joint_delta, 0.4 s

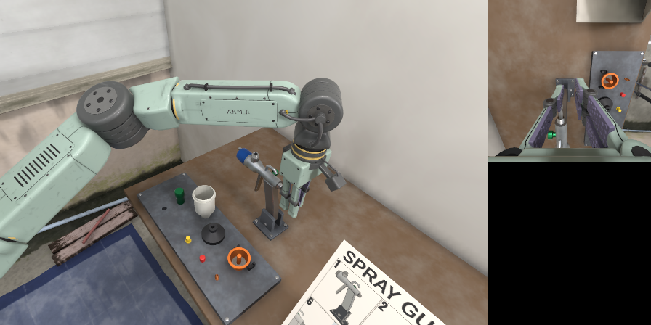R joints -24 114 91 68 -112 -98 -140, 815 -125 993, 0 0 -100, -100 -8 0, 20. Torso joints 616. Base. Camera 479 -380 1466, 45 60 -67, 83 -56 5

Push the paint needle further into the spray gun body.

R473507502514489506514500 B500500500
